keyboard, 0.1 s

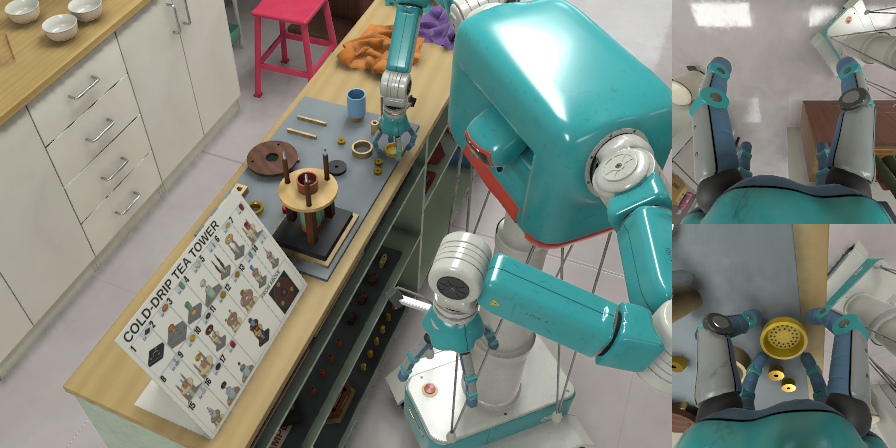R 99 1290 1477, -1 100 0, 17 0 -99, 64, tips 0 -39 123, 39 0 123, 0 39 123, -39 0 123. L 124 905 561, 0 100 0, -34 0 94, 126, tips 0 73 123, 73 0 123, 0 -73 123, -73 0 123. Base. Camera 2118, -4 73 68, 100 5 0

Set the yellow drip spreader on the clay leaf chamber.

R> x1 thumb 0 2 0 index -3 0 0 middle 0 -3 0 ring 3 0 0
